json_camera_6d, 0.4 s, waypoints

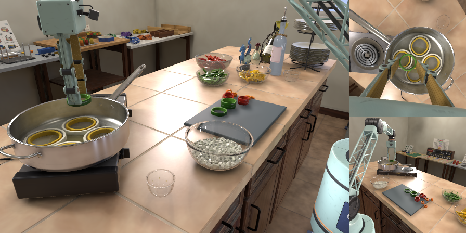R -276 -72 777, 1 90 44, 8 43 -90, 65. Base. Camera 493, 0 -90 -43
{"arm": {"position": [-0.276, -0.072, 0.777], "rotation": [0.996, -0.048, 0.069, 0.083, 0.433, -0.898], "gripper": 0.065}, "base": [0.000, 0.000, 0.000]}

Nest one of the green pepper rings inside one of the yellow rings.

{"arm": {"position": [-0.352, -0.006, 0.753], "rotation": [0.996, -0.026, 0.081, 0.085, 0.424, -0.902], "gripper": 0.061}, "base": [-0.001, 0.000, 0.000]}
